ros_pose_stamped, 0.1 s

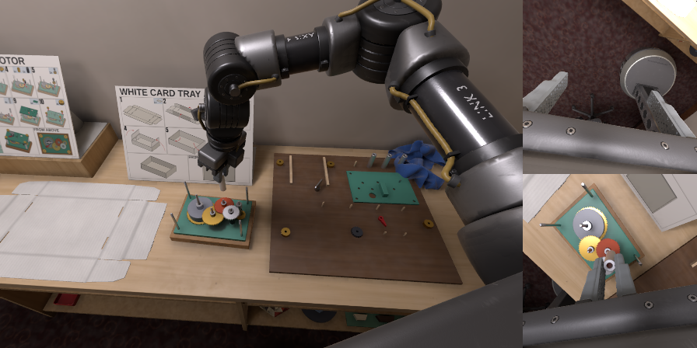R 545 -47 194, 15 14 -98, 67 -74 0, 14. L 295 459 312, 0 0 -100, 0 -100 0, 110. Base. Head -17 48. Camera 125 -22 653, 64 -19 -75, -29 -96 0
right_pose: {position: {x: 0.5451, y: -0.0466, z: 0.1940}, orientation: {x: -0.929, y: -0.356, z: -0.096, w: 0.037}}
right_gripper: {position: 0.0144}
left_pose: {position: {x: 0.2952, y: 0.4587, z: 0.3116}, orientation: {x: -1.000, y: 0.000, z: 0.000, w: 0.000}}
left_gripper: {position: 0.1100}
base: {forward: 0.0000, left: 0.0000, turn_left: 0.000}
head: {pan: -0.294, tilt: 0.842}

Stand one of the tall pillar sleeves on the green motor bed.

right_pose: {position: {x: 0.5360, y: 0.0158, z: 0.1969}, orientation: {x: -0.926, y: -0.363, z: -0.099, w: 0.041}}
right_gripper: {position: 0.0001}
left_pose: {position: {x: 0.2953, y: 0.4584, z: 0.3117}, orientation: {x: -1.000, y: 0.000, z: 0.000, w: 0.000}}
head: {pan: -0.295, tilt: 0.842}
